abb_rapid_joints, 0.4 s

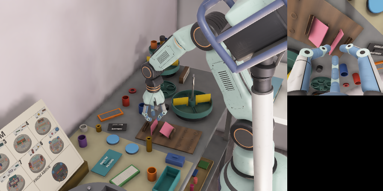R joints 20 15 115 5 41 -20, 380 -143 83, 0 0 -100, 100 -6 0, 25, tips 0 -20 147, 18 11 146, -18 11 147. Torso joints 222. Base. Camera -8 947 1025, 30 -76 -58, -94 -35 -3
MoveAbsJ [19.9,14.6,115.5,4.9,40.7,-19.7], vmax, fine, tool0;
g_MoveTo 25.3;
Set_thumb [0.0,-20.4,146.8];
Set_index [18.1,10.6,146.4];
Set_middle [-17.8,10.5,146.5];
Set_torso [222.1];
Set_base [0.0,0.0,0.0];

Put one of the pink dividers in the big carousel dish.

MoveAbsJ [19.7,16.9,116.3,5.2,37.7,-19.9], vmax, fine, tool0;
g_MoveTo 9.3;
Set_thumb [0.0,-10.6,146.9];
Set_index [11.4,6.1,146.5];
Set_middle [-11.1,6.5,146.6];
